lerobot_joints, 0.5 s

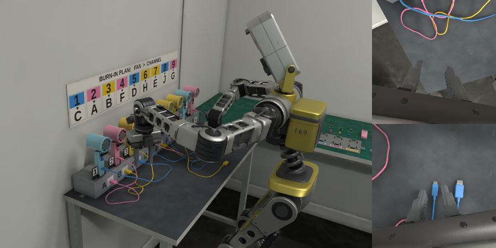R joints 80 20 -104 110 68 -110 167, 365 -139 46, 14 -54 -83, -97 -26 1, 27. L joints 100 81 -93 98 92 -96 -15, 396 450 182, 1 0 -100, -53 -85 -1, 42. Torso joints 391. Base. Camera -254 1376 808, 43 -82 -39, -87 -49 6
{"right_j1.pos": 80.1, "right_j2.pos": 20.4, "right_j3.pos": -104.2, "right_j4.pos": 110.1, "right_j5.pos": 68.0, "right_j6.pos": -109.8, "right_j7.pos": 167.3, "right_grip.pos": 24, "left_j1.pos": 100.2, "left_j2.pos": 81.2, "left_j3.pos": -92.8, "left_j4.pos": 98.0, "left_j5.pos": 92.3, "left_j6.pos": -96.4, "left_j7.pos": -15.3, "left_grip.pos": 39, "t1.pos": 390.7, "forward.pos": 0.0, "left.pos": 0.0, "turn_left.pos": 0.0}

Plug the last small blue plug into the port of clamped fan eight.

{"right_j1.pos": 79.7, "right_j2.pos": 15.9, "right_j3.pos": -111.2, "right_j4.pos": 104.2, "right_j5.pos": 67.6, "right_j6.pos": -107.7, "right_j7.pos": 170.3, "right_grip.pos": 24, "left_j1.pos": 100.3, "left_j2.pos": 81.2, "left_j3.pos": -92.7, "left_j4.pos": 97.9, "left_j5.pos": 92.4, "left_j6.pos": -96.6, "left_j7.pos": -15.3, "left_grip.pos": 39, "t1.pos": 389.2, "forward.pos": 0.0, "left.pos": 0.0, "turn_left.pos": 0.0}
